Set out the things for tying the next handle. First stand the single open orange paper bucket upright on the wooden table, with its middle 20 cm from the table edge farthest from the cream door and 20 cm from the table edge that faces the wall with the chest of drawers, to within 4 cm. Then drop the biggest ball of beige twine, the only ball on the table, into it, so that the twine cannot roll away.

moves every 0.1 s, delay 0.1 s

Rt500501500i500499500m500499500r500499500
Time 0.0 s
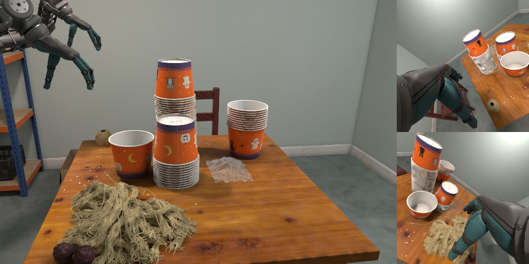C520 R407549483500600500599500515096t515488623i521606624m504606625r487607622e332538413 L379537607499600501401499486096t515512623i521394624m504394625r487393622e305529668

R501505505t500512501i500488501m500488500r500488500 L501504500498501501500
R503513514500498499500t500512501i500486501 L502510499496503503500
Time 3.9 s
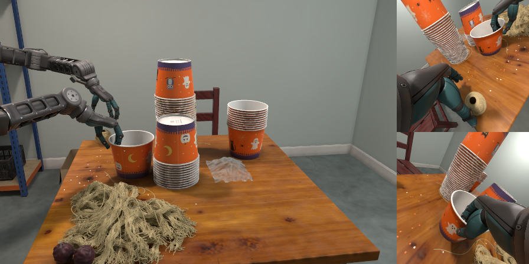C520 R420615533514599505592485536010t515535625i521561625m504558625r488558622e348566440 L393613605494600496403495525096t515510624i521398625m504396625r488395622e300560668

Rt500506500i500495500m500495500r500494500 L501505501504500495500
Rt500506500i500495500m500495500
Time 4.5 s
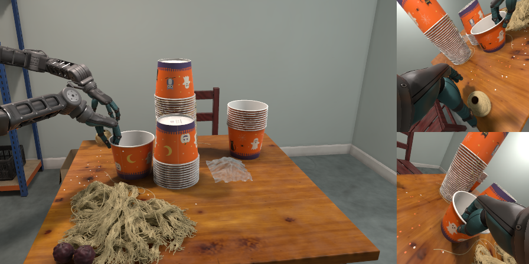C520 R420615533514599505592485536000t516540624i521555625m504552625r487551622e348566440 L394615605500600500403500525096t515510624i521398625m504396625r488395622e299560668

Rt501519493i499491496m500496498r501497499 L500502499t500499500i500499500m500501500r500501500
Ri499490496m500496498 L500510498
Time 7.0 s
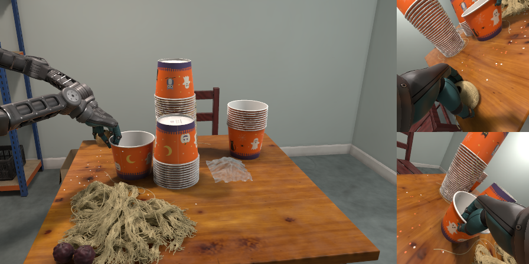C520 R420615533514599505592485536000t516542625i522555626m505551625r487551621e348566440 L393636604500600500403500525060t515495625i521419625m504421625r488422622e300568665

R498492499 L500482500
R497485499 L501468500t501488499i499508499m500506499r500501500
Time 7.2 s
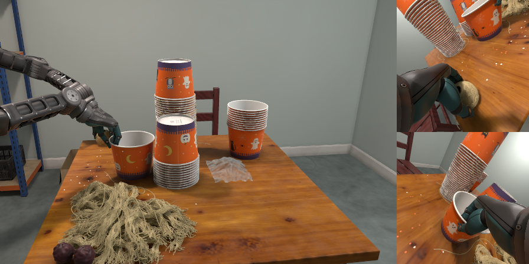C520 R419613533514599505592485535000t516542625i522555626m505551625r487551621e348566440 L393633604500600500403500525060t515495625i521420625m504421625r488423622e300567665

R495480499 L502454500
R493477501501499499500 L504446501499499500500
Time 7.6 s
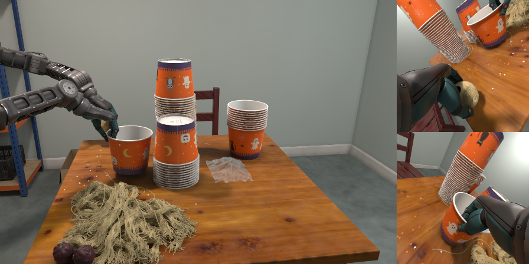C520 R417605533515599506592484536000t516542625i522555626m505551625r487551621e348563438 L395613604500600499403500524057t515494624i520421625m504422625r488424622e300560668

R493475517501496499500 L510442502
R492475521501495498500 L511443502500499500500
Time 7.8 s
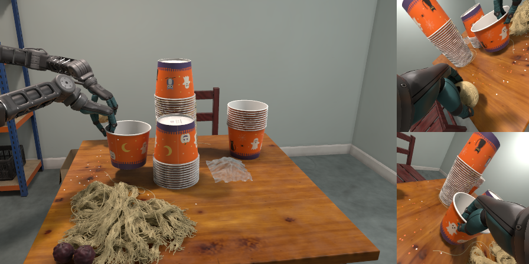C520 R415601536515599507591483537000t516542625i522555626m505551625r487551621e349561439 L396604604500600500403500523057t515494624i520421625m504423625r488426622e302556667

R491476523501494498500 L511442502
R491478523501494498500 L510444501500498500500
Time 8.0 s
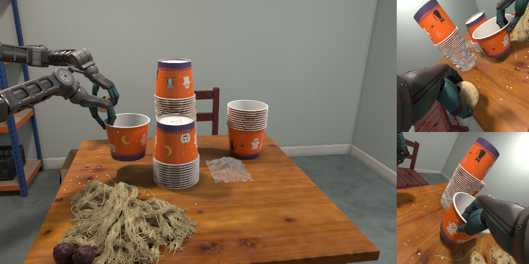C520 R414596540516598508590482541000t516542625i522555626m505551625r487551621e350560441 L398592604500600500403500523056t515493624i520422625m504423625r488426622e305553667

R493481520501495498500 L510445501e514479495
R495484517501496498500 L509451501
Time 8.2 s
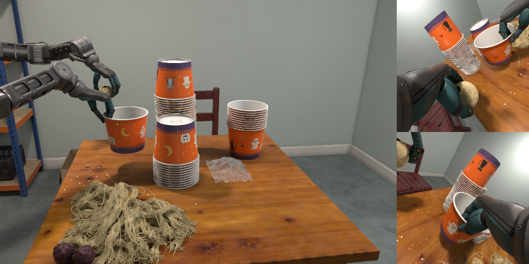C520 R412591546518598510587480545000t516542625i522555626m505551625r487551621e352559443 L401577605500600500402500521055t515493624i520422625m504424625r488426622e308549666

R496488513 L507461501
R497492508500498499500 L504476501499499500500
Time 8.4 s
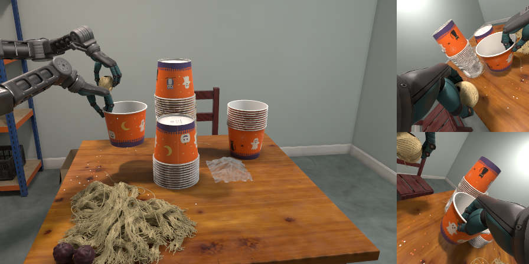C520 R411588549518598510586479547000t516542625i522555626m505551625r487551621e353558445 L403569605500600500402500521055t515493624i520422625m504424625r488426622e310545665

R499496503t499516493i499489495r501498499 L502490500
hold
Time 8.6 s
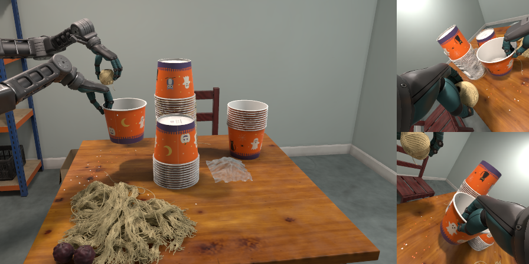C520 R411587550519598510585479547000t516542625i522555626m505551625r487551621e353558446 L403566605500600499402500520055t515493624i520422625m504424625r488426622e311544664

hold
hold
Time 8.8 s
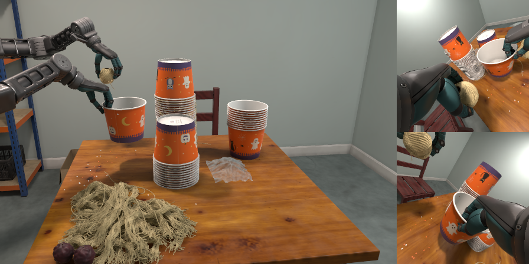C520 R411587550519598510585479548000t516542624i522555625m505551625r488551621e353558446 L403566605500600499402500520055t515493624i520422625m504424625r488426622e311544664

hold
hold
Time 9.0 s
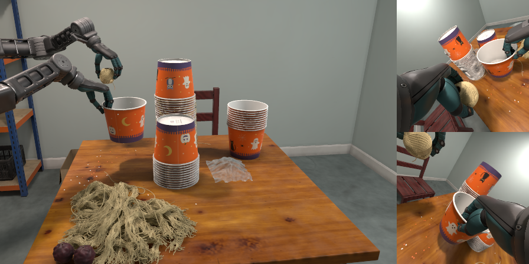C520 R411587550519598511585479548000t516542624i522555625m505551625r488551621e353558446 L403566605500600499402500520055t515493624i520422625m504424625r488426622e311545664

R500499500 L500498500
R500494500e500496500 L500493500e501493500
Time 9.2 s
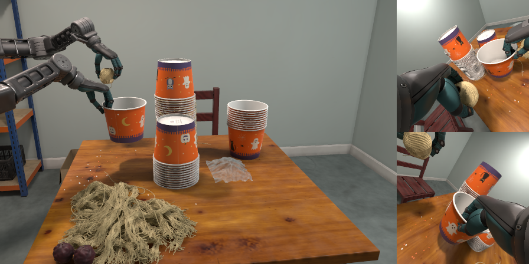C520 R411587550519598510585479548000t516542624i522555625m505551625r488551621e353558446 L403566605500600499402500520055t515493624i520422625m504424625r488426622e311544664

R500487500e500489500 L500487500t500485499i501510499m500508499r500504500e501486500
R500481500e500482500 L501481501e501481500
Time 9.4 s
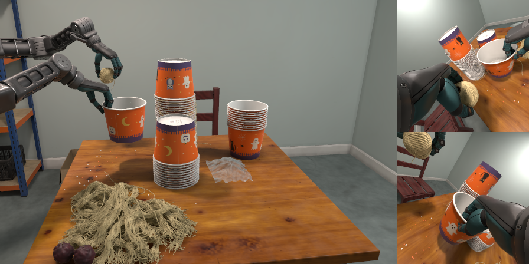C520 R411585550519598511585479548000t516542624i522555625m505551625r488551621e353556446 L403564605500600499402500520054t515493624i520422625m504424625r488427622e311542664

R500476500e500479500 L501476500e501479499
R500475500e500477500 L500474500e502478499
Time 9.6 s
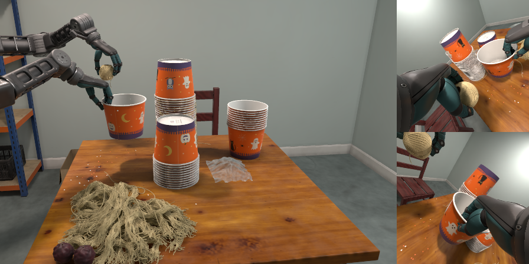C520 R411580550519598510585478548000t516542624i522555625m505551625r488551621e353551446 L403559605500600499402500520053t515493624i521424625m504425625r488430622e311538664

R500475500e500477500 L500475500e501477499
R500478500e500477500 L500478500e500477500
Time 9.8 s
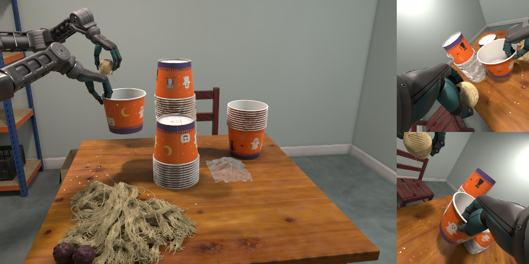C520 R411574550519598510585478548000t516542624i522555625m505551625r488551621e353546446 L403553605500600499402500520053t515493624i521424625m504425625r488430622e311533664

R500479500e500478500 L500478500e500477500
R500479500e500478500 L500478500e500478500
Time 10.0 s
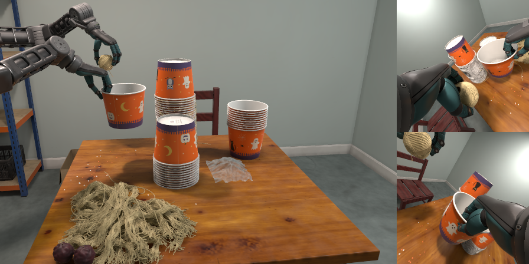C520 R411571550519598510585479548000t516542624i522555625m505551625r488551621e353542446 L403550605500600499402500520053t515492624i521424625m504425625r488430622e311528664

R501478500e500478500 L500478500e500478500
R500477500e500478500 L500478500e500478500
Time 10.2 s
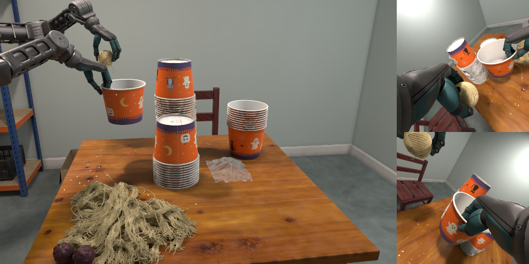C520 R411566550519598510585479548000t516542624i522555625m505551625r488551621e353537446 L403545605500600499402500520053t515492624i521424625m504425625r488430622e311524664

R500478500e500478500 L500478500e500478500
R500477500e500478500 L500477500e501477500
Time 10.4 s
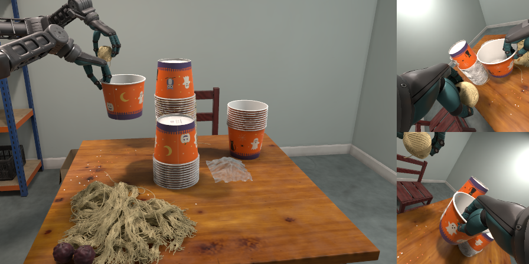C520 R411562550519598510585479548000t516542624i522555625m505551625r488551621e353532446 L403541605500600499402500520053t515492624i521424625m504425625r488430622e311519664

R500479500e500479500 L500478500e501478500
R500480500e500480500 L500481500e500480500
